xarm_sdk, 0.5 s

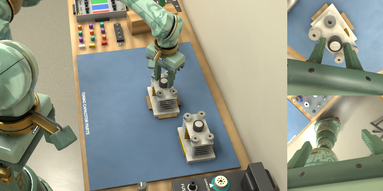R 385 -220 1308, -1 0 -100, 0 -100 0, 110. L 455 363 973, 0 -1 -100, -91 41 0, 40. Base. Camera 663 -512 1864, -20 65 -73, 95 30 0
right.set_servo_cartesian([385.4, -220.4, 1308.1, -180.0, 0.3, 0.0])
right.set_gripper_position(850)
left.set_servo_cartesian([455.5, 362.8, 973.5, 180.0, -0.4, -114.1])
left.set_gripper_position(310)
base.move(0.0, 0.0, 0.0)

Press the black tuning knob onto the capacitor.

right.set_servo_cartesian([385.1, -220.5, 1307.9, -180.0, 0.3, 0.0])
left.set_servo_cartesian([442.0, 352.5, 1054.9, 180.0, -0.3, -114.1])
left.set_gripper_position(465)
